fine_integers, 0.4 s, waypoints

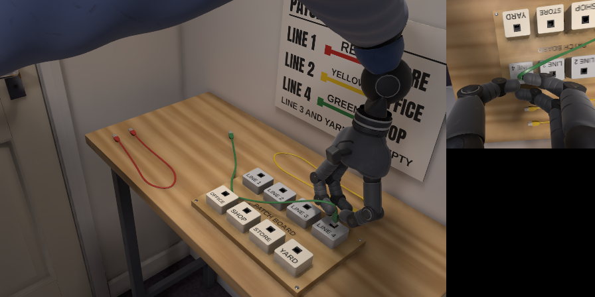R 424 -894 61, -15 13 -98, 76 65 -3, 0, tips 0 -12 160, 15 14 160, -15 1 156. Base. Camera -202 -790 605, 82 15 -55, 19 -98 1
42370,-89382,6144,-12405,-26817,-795,0,0,-1249,16015,1517,1383,16001,-1517,85,15606,0,0,0

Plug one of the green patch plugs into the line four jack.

42428,-89454,6376,-12202,-26588,-493,46,0,247,14919,1517,-340,15081,-1517,-76,15415,-2,-2,1
